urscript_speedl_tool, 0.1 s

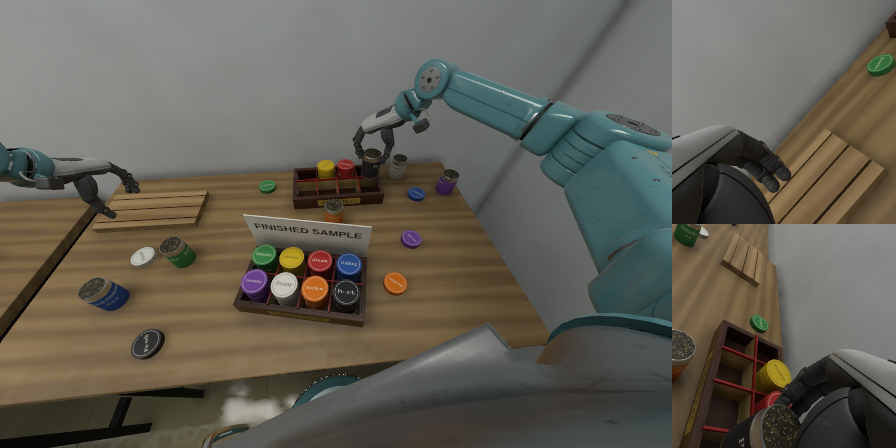R 99 364 530, 1 100 3, -91 -1 41, 46, tips 15 16 124, 22 77 125, 4 77 125. L -500 373 368, 0 100 0, -4 0 -100, 65, tips 15 -7 125, 22 -87 125, 4 -86 125. Base. Head -20 51. Camera 516, 0 78 62, 100 0 0

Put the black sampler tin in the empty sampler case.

speedl(in_tool([0.007, -0.001, 0.080, 0.00, 0.00, 0.00]), a=5) # right
rq_move(172) # right
set_thumb([0.000, 0.000, 0.000]) # right
set_index([0.000, 0.000, 0.000]) # right
set_middle([0.000, 0.000, 0.000]) # right
speedl(in_tool([0.000, 0.000, 0.000, 0.00, 0.00, 0.00]), a=5) # left
rq_move(83) # left
set_thumb([0.000, 0.000, 0.000]) # left
set_index([0.000, 0.000, 0.000]) # left
set_middle([0.000, 0.000, 0.000]) # left
set_base([0.000, 0.000, 0.00])
set_head([0.00, 0.00])
